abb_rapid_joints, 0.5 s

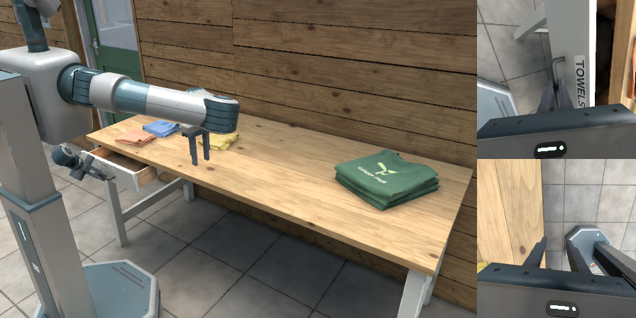R joints 70 75 -87 135 75 -83 -21, 393 -372 941, -1 0 -100, -99 14 1, 50. L joints 37 47 -126 124 -29 -86 30, 319 248 691, 66 0 -75, 75 1 66, 12. Torso joints 785. Base. Camera -569 -1301 1648, 70 54 -47, 60 -80 -3
T_ROB_R: MoveAbsJ [69.9,75.3,-86.6,135.2,75.2,-82.6,-21.2], vmax, fine, tool0;
T_ROB_R: g_MoveTo 49.9;
T_ROB_L: MoveAbsJ [37.5,46.7,-125.8,124.5,-29.2,-86.1,29.6], vmax, fine, tool0;
T_ROB_L: g_MoveTo 11.7;
Set_torso [785.2];
Set_base [0.0,0.0,0.0];

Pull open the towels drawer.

T_ROB_R: MoveAbsJ [69.9,75.3,-86.6,135.3,75.2,-82.6,-21.2], vmax, fine, tool0;
T_ROB_L: MoveAbsJ [31.7,46.8,-126.9,125.7,-34.8,-90.4,29.9], vmax, fine, tool0;
T_ROB_L: g_MoveTo 0.0;
Set_base [0.1,0.0,0.0];
